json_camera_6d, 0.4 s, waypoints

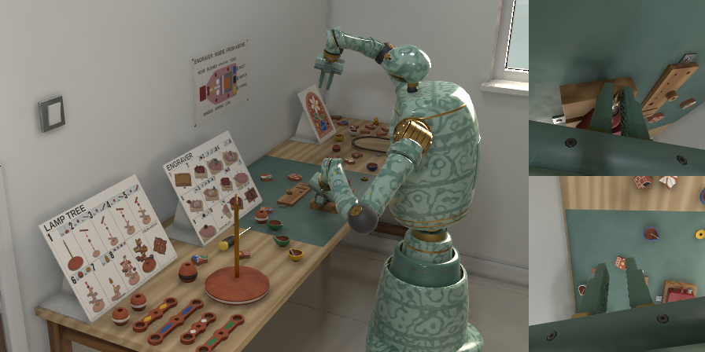R 243 -366 2778, -16 81 56, 95 27 -12, 21. L 200 94 2503, -16 56 82, -80 -55 22, 10. Base. Camera 1079, 1 -93 -38
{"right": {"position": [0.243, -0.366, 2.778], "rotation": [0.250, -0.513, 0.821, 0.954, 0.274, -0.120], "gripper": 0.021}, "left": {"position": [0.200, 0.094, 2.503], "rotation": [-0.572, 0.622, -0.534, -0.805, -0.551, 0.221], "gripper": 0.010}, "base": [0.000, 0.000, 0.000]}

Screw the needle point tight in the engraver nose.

{"right": {"position": [0.243, -0.366, 2.778], "rotation": [0.251, -0.514, 0.821, 0.954, 0.275, -0.119], "gripper": 0.021}, "left": {"position": [0.201, 0.095, 2.503], "rotation": [-0.685, 0.510, -0.520, -0.599, -0.801, 0.003], "gripper": 0.007}, "base": [0.000, 0.000, 0.000]}
